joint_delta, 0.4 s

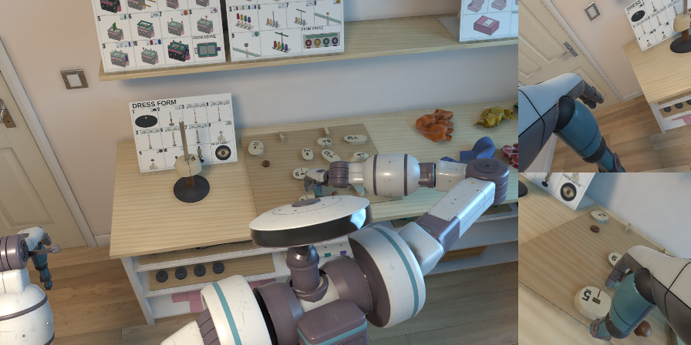R joints 121 76 -111 127 45 -56 75, 624 -322 851, -2 9 -100, 100 -9 -3, 46, tips 21 12 153, 22 102 155, 9 54 93. L joints 28 61 46 120 72 -103 7, 503 597 1106, 0 0 -100, -100 0 0, 119, tips 22 14 152, 30 -130 154, 6 -130 154. Torso joints 408. Base. Camera -305 301 2150, 63 -27 -73, -38 -92 1

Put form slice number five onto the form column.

R479478492488470507523491t500506500i500492500m500500499 L497497499500497502498500 T503 B500500500
